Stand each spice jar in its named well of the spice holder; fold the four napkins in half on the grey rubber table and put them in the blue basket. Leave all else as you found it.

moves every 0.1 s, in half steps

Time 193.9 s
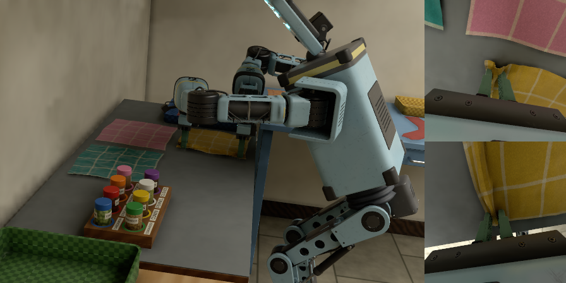C520 R545676696500600500510500600012e558603769 L494677704500600500509500600011e506614629

R501504504500500500495
L500504502500500500497
R500504502502500498497
L500504502500500500497
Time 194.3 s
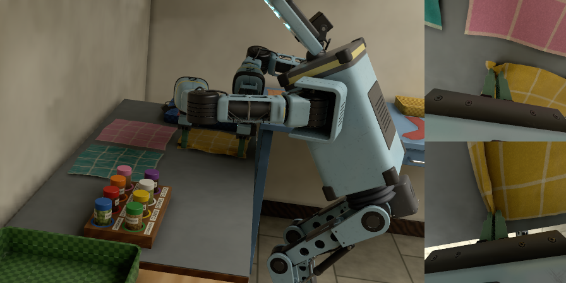C520 R545676696500600500510500600003e558603769 L494677704500600500510500600005e506614629

R499504504500500500497
hold
hold
R499496504 L500498500
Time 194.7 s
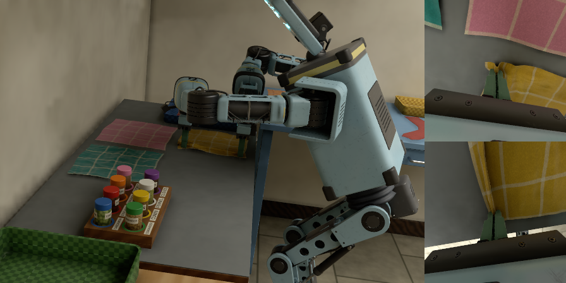C520 R545676696500600500510500600002e558603770 L494677704500600500510500600002e506614629

R499488504 L500488502500500500505
R499478504500500500505 L499478504
R501472504 L501470506e499478508
R502464512498500500500 L502464512498500500500
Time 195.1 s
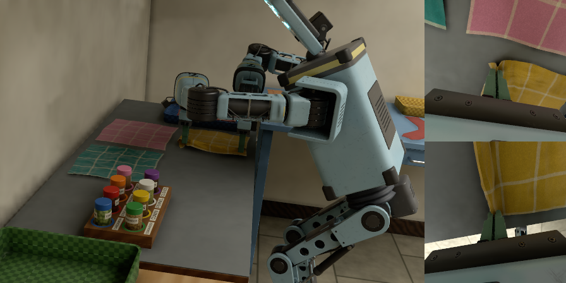C520 R546671697500600500510500600002e558600771 L494672705500600500510500600002e506611630

R503458521496500499500 L503458521494500499500
R504460529492500501500 L504460529492500501500
R505464537492500501500 L505462537492500501500
R506468543490500501500 L506468543492500501500
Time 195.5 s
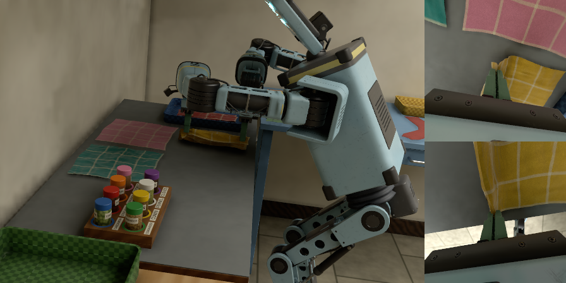C520 R547662704499600494510506599002e561597780 L495664712500600494510506599002e506606638

R506472547490500501500 L506472547490500503500
R507478551490500501500 L507478553488500502500
R509484556490500501500 L509484556488500500500
R508490558488500500500e541504574 L508490558490500501500
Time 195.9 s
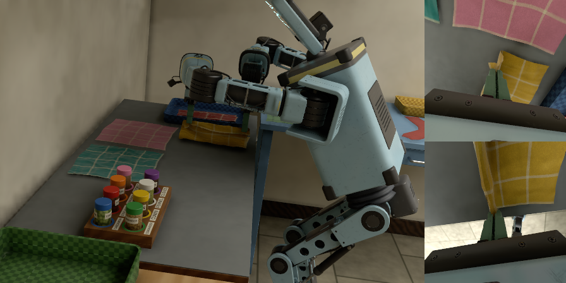C520 R548658715498599486510514599002e568596795 L497659723499599485510515598002e507603653

R508496558488500500500e545508573 L508496558490500503500
R509502556488500500500e546516565 L508502558488500502500
R509508554488500500500e548522563 L509508556488500502500
R507514551490500501500e549522559 L507512551490500503500
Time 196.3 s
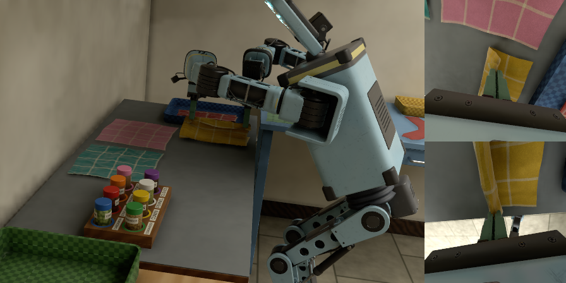C520 R550659727497597477509523597002e578599810 L499660736498597477510523597002e512603671

R506522547490500501500 L506522547492500503500
R505526541492500501500 L505528541492500501500
R505532535492500499500 L505532535492500501500
R505534525494500499500 L503532527
